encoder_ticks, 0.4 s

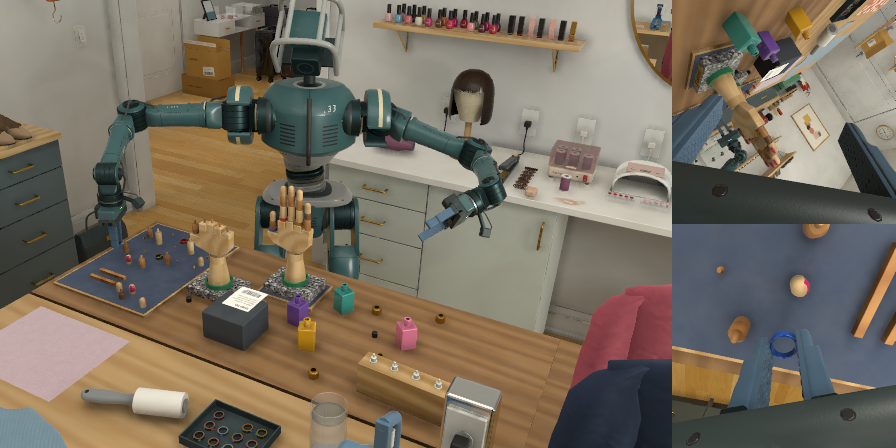R joints 99 91 -112 94 -91 76 -86, 357 -545 67, 1 0 -100, 100 -3 1, 21. L joints 54 66 -50 80 138 -62 -123, 545 304 212, 37 -85 -38, 72 0 70, 100. Torso joints 437. Base. Camera 2016 -13 960, -89 5 -45, 4 100 3
3169,3085,772,3113,1014,2913,1074,21,2659,2800,1475,2957,3621,1340,652,100,437,0,0,2048

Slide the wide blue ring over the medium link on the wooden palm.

3243,3015,809,3192,1032,3021,1315,0,2657,2800,1477,2957,3620,1339,651,100,437,0,0,2048
